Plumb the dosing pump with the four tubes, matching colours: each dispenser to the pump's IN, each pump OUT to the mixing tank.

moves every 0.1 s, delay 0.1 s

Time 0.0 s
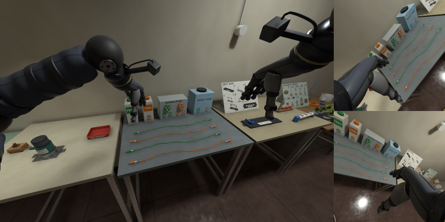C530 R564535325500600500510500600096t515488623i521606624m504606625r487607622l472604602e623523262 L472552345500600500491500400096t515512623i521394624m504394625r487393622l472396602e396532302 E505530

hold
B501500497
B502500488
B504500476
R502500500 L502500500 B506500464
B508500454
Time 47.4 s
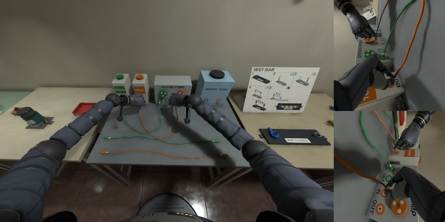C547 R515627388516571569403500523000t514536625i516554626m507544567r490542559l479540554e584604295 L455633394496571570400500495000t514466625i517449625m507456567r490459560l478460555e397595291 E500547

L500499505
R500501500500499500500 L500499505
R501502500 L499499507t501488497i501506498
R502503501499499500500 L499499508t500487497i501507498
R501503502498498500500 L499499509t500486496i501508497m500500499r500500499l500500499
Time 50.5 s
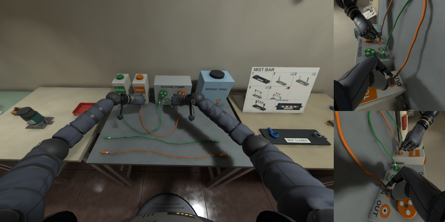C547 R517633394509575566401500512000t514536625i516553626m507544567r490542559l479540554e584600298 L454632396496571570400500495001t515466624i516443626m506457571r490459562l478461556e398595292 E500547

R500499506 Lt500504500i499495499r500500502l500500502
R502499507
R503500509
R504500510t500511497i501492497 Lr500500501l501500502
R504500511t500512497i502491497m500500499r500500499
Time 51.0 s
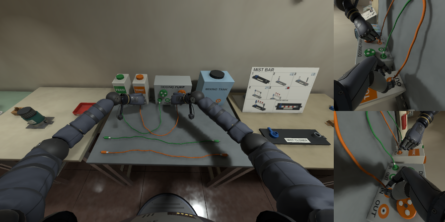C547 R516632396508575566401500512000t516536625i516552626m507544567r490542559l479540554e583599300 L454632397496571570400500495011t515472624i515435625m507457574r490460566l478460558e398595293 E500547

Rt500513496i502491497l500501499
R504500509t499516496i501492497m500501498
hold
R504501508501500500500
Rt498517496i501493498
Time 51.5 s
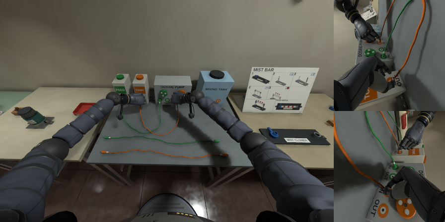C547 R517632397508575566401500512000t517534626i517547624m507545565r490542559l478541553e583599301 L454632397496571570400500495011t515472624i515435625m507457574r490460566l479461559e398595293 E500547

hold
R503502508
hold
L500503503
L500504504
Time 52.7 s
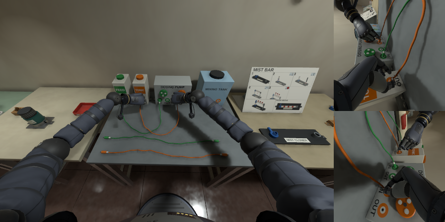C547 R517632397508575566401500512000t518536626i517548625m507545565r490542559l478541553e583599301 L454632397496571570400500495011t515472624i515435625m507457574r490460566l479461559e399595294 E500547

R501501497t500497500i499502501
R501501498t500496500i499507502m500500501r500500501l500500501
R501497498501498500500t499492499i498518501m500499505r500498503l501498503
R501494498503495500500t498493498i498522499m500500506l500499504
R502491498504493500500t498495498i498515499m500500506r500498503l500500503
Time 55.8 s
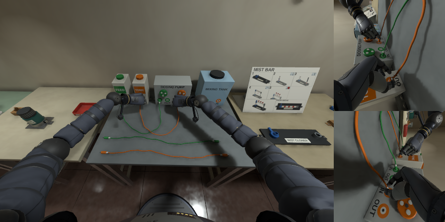C547 R518633395500567575400500500000t515538624i516556625m507543572r490540563l479539558e587601297 L454633397496571570400500495011t515472624i515435625m507457574r490460566l479461559e399595293 E500547

Rm500500497
Rt500505499r500501498l500501499
R499499501497501500500i500495498l500501499
R498497501495502500500
R499497502496502500500
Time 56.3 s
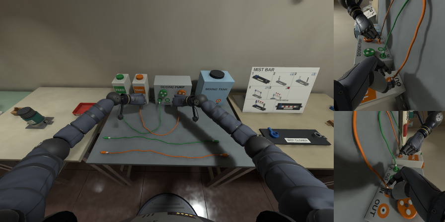C547 R517633395501569573400500501000t515538625i516557626m507543569r490541561l479540555e586600297 L454633397496571570400500495011t515472624i515435625m507457574r490460566l479461559e399595293 E500547

R500499503
R501499504
R501499505t499506498i501494499
R501500505t499507497i501493498m500501499r499500499
Rt498508497m500501498r499501498l500501499
Ri501493497m500501498l500501498
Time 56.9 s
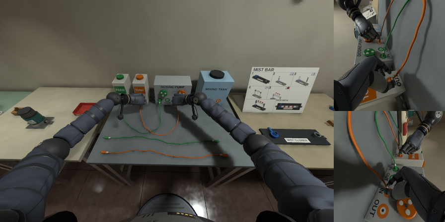C547 R517633396501571571400500502000t517538625i516556626m507544568r490541560l479540555e585599299 L454633397496571570400500495011t515472624i515435625m507457574r490460566l479461559e399595293 E500547

Rm500500498
Ri501493498
R502500507
R503500509
R503499510
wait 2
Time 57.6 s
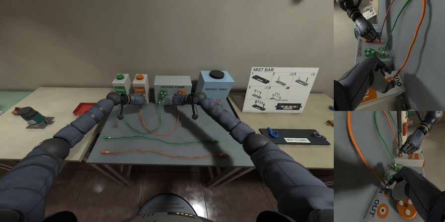C547 R517633397501571570400500502000t518538624i517556625m507544566r490542559l478541553e585599300 L454632397496571571400500495011t515472624i515435625m507457574r490460566l479461559e399595294 E500547

hold
R505500512
R506500514
R505501514t499508498
R506500516
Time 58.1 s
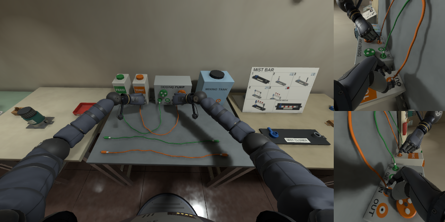C547 R517633398501571570400500501000t518538624i517556625m507544566r490542559l478541553e584599301 L454632397496571570400500495011t515472624i515435625m507457574r490460566l479461559e399595294 E500547

R507501516
hold
R508502515
hold
R506502511
R504501507
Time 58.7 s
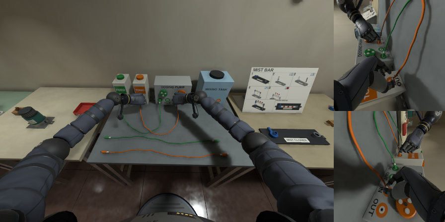C547 R518632399500572570400500501000t519538625i517556625m507544566r490542559l478541553e584598302 L454632397496571571400500495011t515472624i515435625m507457574r490460566l479461559e399595294 E500547

R502501503
R501501500
R500501498
R500501496
Rt499508497i501492497
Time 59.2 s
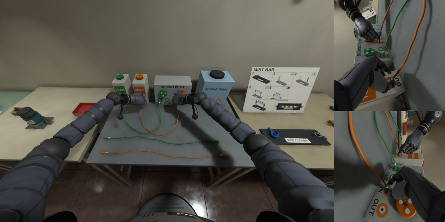C547 R517632396501571571400500502000t517538625i516557626m507544566r490542559l478541553e585599299 L454633397496571570400500495011t515472624i515435625m507457574r490460566l479461559e399595293 E500547

R499501498t500505498i501494498
Rt500506498i501493498
Rt500507498i501493498
Rt501508498 L500499499
Rt501504499i501497499m500500502r500500502l501500501 L499494497e494495499
Rt501496499i500504499r500500503l500500502 L498489494
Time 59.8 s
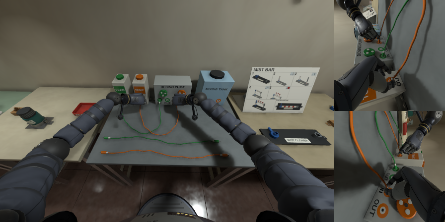C547 R517633396502570571400500502000t514538625i516556626m507544566r490542559l478541553e585599298 L454633396496571570400500495011t515472624i515435625m507457574r490460566l479461559e399595293 E500547

Rt501491500i499508500m500499507r500500504l501497504 L497486489500497500500
R500499498t501490500i499509500r500500504l501498504 L495487485500494501500
R502492496m500500505r500500502l500499503 L492489482500491501500
R504486492500501500500t500497500r500500502l500500503 L491492481500488500500
R506483486500505500500i500501500m499500502 L491495480501486500500
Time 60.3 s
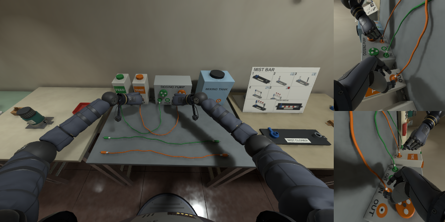C547 R517632395502570571400500502010t515529625i515565625m507543573r490542563l479539558e586599298 L452626390490571570401499486011t515472624i515435625m507457574r490460566l479461559e392592288 E500547

R508485481500510500500 L490497480501485501500
R512489478500514500500r500499501 L489499480501485501500
R515494476501516499500 L489500481500485500500
R516497476501517499500r500499501 L489500481500486500500
R516498477500518500500 L488499481501486501500
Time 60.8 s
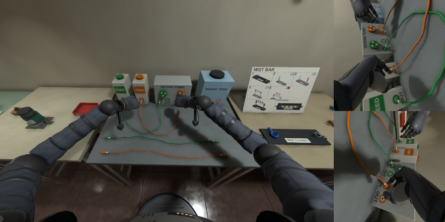C547 R524625383518570569403501525012t515528624i516565625m506543575r490541565l479539560e593603291 L444625378469570564410499457011t515472624i515435625m507457574r490460566l479461559e387597279 E500547

R516499477500518500500 L488500481501485501500
R516500477501517499500 L489500481500485501500
R517500477501517499500 L489500481500486501500
R517500477500518499500 L489500481501486501500
R516499477500518499500 L488500481501485501500
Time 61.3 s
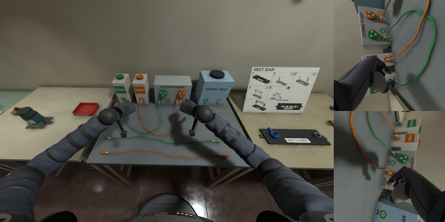C547 R535624369540569560417500555012t515528624i516565625m506543575r490540566l479539560e595611281 L437624367451569554425499434011t515472624i515435625m507457574r490460566l479461559e386602272 E500547

R516499477501517499500 L488500481500485500500
R516500478501517499500 L489500482500485500500
R517500478500518499500 L489500481501486501500
R517500478500518499500 L489500481501486501500
R516500478500517498500 L488500482500485501500
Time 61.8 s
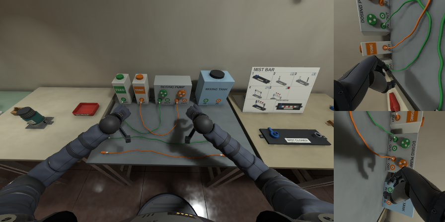C547 R545624356559568544440500580012t515528624i516565625m506543575r490540566l479539560e592617274 L430624356438568540446500416011t515472624i515435625m507457574r490460566l479461559e387606266 E500547

R516500478500517498500 L488501482500485501500
R517500478500518499500 L488501482500486501500
R517500477500518499500 L489502481500486501500
R517501478500517499500 L489502481500486501500
R517503478500517499500 L488503482500486501500
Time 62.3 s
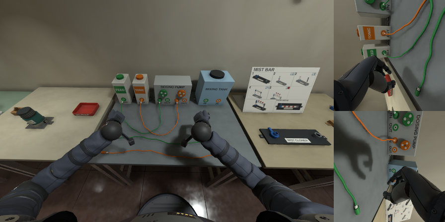C547 R555624343571567523470500595012t515528624i516565625m506543575r490540566l479539560e589621269 L423625345429567522471500404011t515472624i515435625m507457574r490460566l479461559e390610263 E500547

R517504479500517499500 L489504483500486501500
R515504480500516499500e488510486 L491504485500487501500
R513504483500514499500e483513482 L492504487500489501500
R510504486500511499500e486510485 L493503490500492501500
R507503491500507499500e491507490 L496502493500495500500
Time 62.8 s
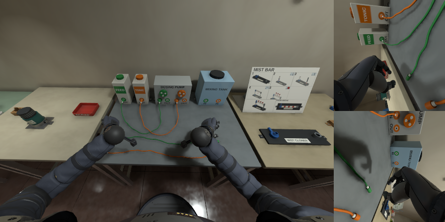C547 R563626331575566501498500600012t515528624i516565625m506543575r490540566l479539560e584626262 L417627336425566505494500400011t515472624i515435625m507457574r490460566l479461559e392614261 E500547

R503502496 L498501497
R501501499500501500500
hold
hold
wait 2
L501499499
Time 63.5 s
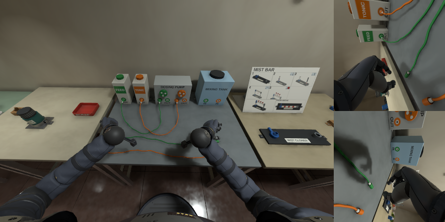C547 R565627329575566498503500600012t515528624i516565625m506543575r490540566l479539560e582628259 L417627335425566502497500400011t515472624i515435625m507457574r490460566l479461559e392614260 E500547

L501498498
hold
hold
hold
R500506500e495504493 L499506500
R500514500e489508484 L499513500
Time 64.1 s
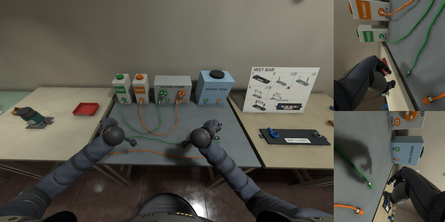C547 R565627329575566498503500600012t515528624i516565625m506543575r490540566l479539560e582628259 L417627334425566503497500400011t515472624i515435625m507457574r490460566l479461559e392614260 E500547

R500521499500500499500e487509479 L499520500
R500525499e489507478 L499525501
R500526500e494504482 L500526501
R500524500 L500524500
R500519499 L500519500
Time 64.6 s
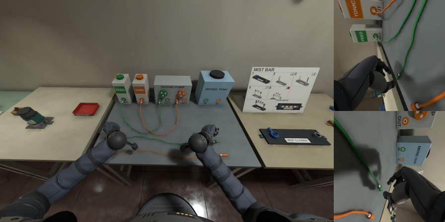C547 R565638329576565498503500600012t515528624i516565625m506543575r490540566l479539560e576632249 L416638334425566502497500400011t515472624i515435625m507457574r490460566l479461559e393615256 E500547

R500513499 L500512500
R500506500 L500506500
hold
L500501500500500501500
Ri499500500
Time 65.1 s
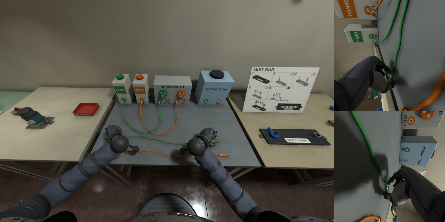C547 R565644329576565498503499600011t515528624i515565625m506543575r490540566l479539560e577632247 L416644335425566503497500400011t514472624i515435625m507457574r490460566l479461559e393617254 E500547

R501501500
Rt501504500i500496500 Lt501496500i500503500
Rt501505500i501495500 Li501504500
Ri501495500 Lt501496500
R500501500t501505500i501494500 Lt501496500i501505500
Rt500505500i500494500 Lt501496500i501506500
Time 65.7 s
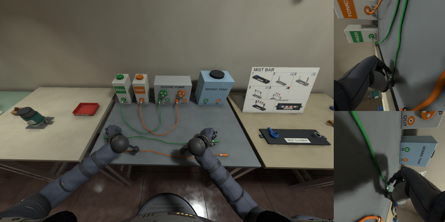C547 R565644329576565498503499600007t515532624i515563626m506543575r490540566l479539560e577632247 L416644335424565503497501400007t515469624i515437626m507457574r490460566l479461559e394617255 E500547

Ri501493500
Rt500505500i501492499 Lt500496500i501507499
Rt501503499i501494498m500500499 Lt500496500i501508499
Rt501507497i502490496m501500497r500500498l500501498 Lt500499500i500504499
Rt501509497i502489496r500500497l501500497 Lt501495498i501508497m500500499r500500498l500500499
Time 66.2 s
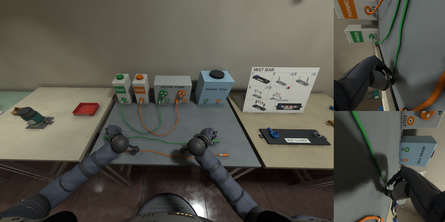C547 R565644329576565498503499600001t515535625i515559627m506543575r490540566l479539560e577632246 L416644335424565503497501400002t515465625i515440626m507457574r490460566l479461559e394617255 E500547

Rt501507498m500500497 Lt501492497i502511496m500500497r500500497l500500497
Rt501507498i502491497m500500497r500500497l501501497 Lt501493497i501508497
Rm500500497r500500497l501501497 Lt500494498i501507498m500500497r500500497
Rm500500497 Li501508497m500500497r500500497l501499498
Ri501491497m500500497r500500497l500500498 Li501508498m500500497l501499498
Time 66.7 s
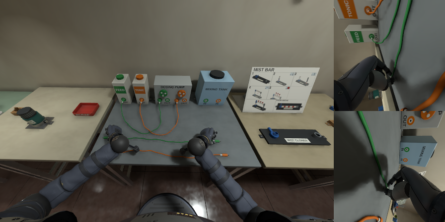C547 R565644329576565498503499600000t515538624i516556625m506544570r490540561l479540555e577632246 L416644335424565503497501400000t515463623i516444625m507456571r490460563l479461557e393617255 E500547

R500500500 L500500500t501494499m500500497r500500497l501499498
R500494502m500500497r500501497l500500498 L501494501m500500497r500500497l500500498e497497504
R500487505499498500500t500505499i501493498m500500497l500501498 L504486503500502500500i502508497m500500497l500500498
R500484508499494500500t500503499i501496499m500501498l500501499 L512481508500507499500t500495499i501506498m500500497r500499498l500500498
R501484512500489501500m500501500r500501501l500501501 L521480513499511499500t500497499i500504499m500499499
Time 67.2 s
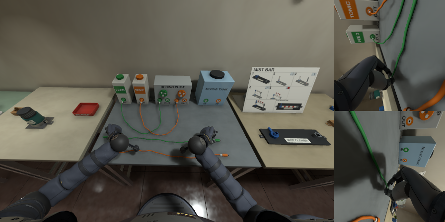C547 R565641330576565498502500600000t515537624i516556625m506544566r490541558l479540552e577632248 L417641335424565504496501400000t515463624i516445625m507456567r491460559l479460553e393616256 E500547

R501484517500485501500m500500502l500500502 L529481519499514500500i500504499m500500501r499498500l500500501
R501486521500482501500r500500502 L535485523499517499500r499499501
R502488523499482501500 L537489525499518499500m500500502r499500502l500500502
R502489524499482501500t500505499i500495499m500500501 L537491525500518499500
R502490524500482501500t500506498i500494498 L537492525500518499500t501495498i501505498r500500501
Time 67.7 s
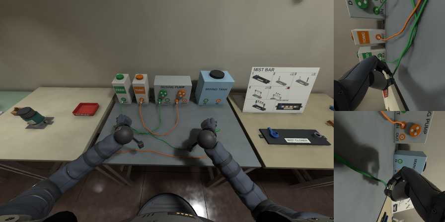C547 R565633341572566519474501597000t515536624i517556625m507544567r490541559l478541554e585628252 L433632347429566523468499405000t515464624i516445626m507456567r490458559l478459554e397615266 E500547

R502491525500482501500i501493497m500500499r500501499 L538492526499518499500t501494498i501506498
R502492525499482501500t501508498i502492497m500500498l501500499 L538492526499518499500t501493498i501507498m500500499r500499499l500500499e510494523
R503492526499482501500t501509497i502491497m500500497r500501498l500500498 L537492526500518499500t500492498i501508498m500500498r500499498l500500498e509492522
R503493526500482501500t501509498r499501498l500501498 L536492526500518499500t501491498m500500497r500499497l500499498
R502494525500481501500m500501498r499501498l500501498 L537493525499518498500i502508497l500499498
